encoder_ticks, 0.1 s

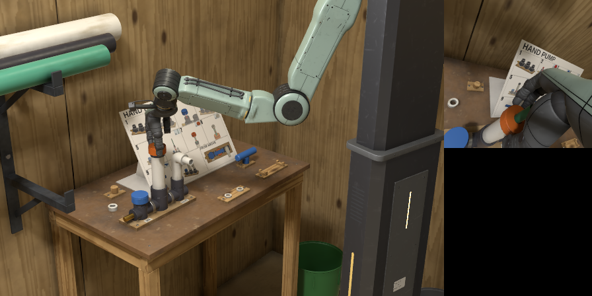R joints -56 15 91 -36 -96 70, 469 372 1000, 0 -1 -100, 93 -36 0, 57, tips 18 17 149, 31 93 150, 7 92 150, -14 51 67. Torso joints 835. Base. Camera -1164 1300 1801, 75 -53 -40, -58 -81 0
1409,2223,3088,1635,951,2841,57,18,17,149,31,93,150,7,92,150,-14,51,67,835,0,0,2048

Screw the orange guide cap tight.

1443,2167,3166,1713,1067,2634,57,19,18,149,31,93,150,8,93,150,-13,50,73,835,0,0,2048
